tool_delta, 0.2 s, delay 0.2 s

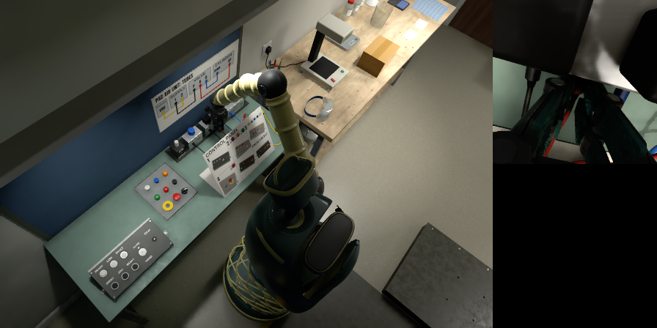R -37 1542 1098, 2 100 -2, 66 0 75, 12. Base. Camera 1603, 7 87 49, 100 -8 0

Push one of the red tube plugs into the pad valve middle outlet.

R510500500500500500488 B500500500
